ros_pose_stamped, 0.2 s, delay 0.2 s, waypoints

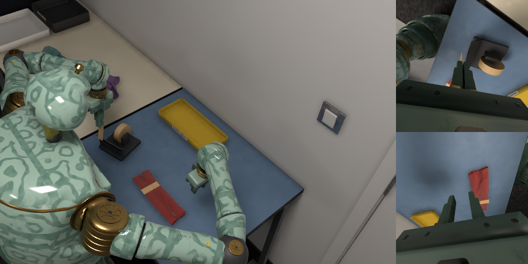R 449 -157 167, -1 23 -97, -100 -2 0, 29. L 332 288 170, -16 -16 -97, 93 29 -21, 1. Base. Camera -96 -734 1282, 46 51 -73, 78 -63 5
right_pose: {position: {x: 0.4485, y: -0.1575, z: 0.1667}, orientation: {x: -0.711, y: 0.694, z: 0.083, w: 0.078}}
right_gripper: {position: 0.0287}
left_pose: {position: {x: 0.3318, y: 0.2875, z: 0.1703}, orientation: {x: -0.584, y: -0.803, z: 0.115, w: 0.019}}
left_gripper: {position: 0.0013}
base: {forward: 0.0000, left: 0.0000, turn_left: 0.000}

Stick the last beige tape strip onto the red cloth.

right_pose: {position: {x: 0.4488, y: -0.1573, z: 0.1654}, orientation: {x: -0.711, y: 0.694, z: 0.083, w: 0.078}}
left_pose: {position: {x: 0.3402, y: 0.2570, z: 0.1745}, orientation: {x: -0.584, y: -0.803, z: 0.120, w: 0.019}}
left_gripper: {position: 0.0001}
base: {forward: -0.0001, left: -0.0002, turn_left: 0.000}
